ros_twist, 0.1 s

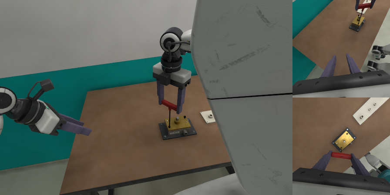R 512 -38 179, 0 1 -100, -84 -54 -1, 77. L 496 299 182, 30 -45 -84, -83 -56 0, 42. Base. Camera 76 136 586, 78 -15 -61, -24 -97 -8

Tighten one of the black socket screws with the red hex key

right_twist: {linear: {x: 0.003, y: 0.001, z: -0.001}, angular: {x: 0.00, y: 0.02, z: -2.02}}
right_gripper: {position: 0.067}
left_twist: {linear: {x: 0.000, y: 0.000, z: 0.000}, angular: {x: 0.00, y: 0.00, z: 0.00}}
left_gripper: {position: 0.042}
cmd_vel: {linear: {x: 0.000, y: 0.000}, angular: {z: 0.00}}
